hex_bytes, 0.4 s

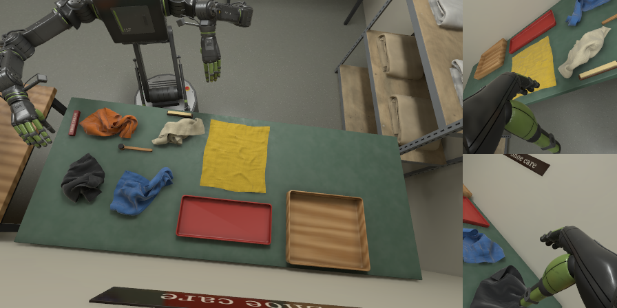R -603 788 332, 35 77 -53, 43 -64 -64, 96, tips 15 -12 123, 21 106 124, 4 106 125, -13 107 122, -28 104 102. L -43 808 690, 0 100 0, -18 0 98, 96, tips 15 12 123, 21 -106 124, 4 -106 125, -13 -107 122, -28 -104 102. Base. Camera 1005, 8 94 33, 100 -8 0

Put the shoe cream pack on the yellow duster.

7FB4758F5C058254F8000800800800800800800800800800800800800800800800800800800800800800000800800800800800800800800800800800800800800800800800800
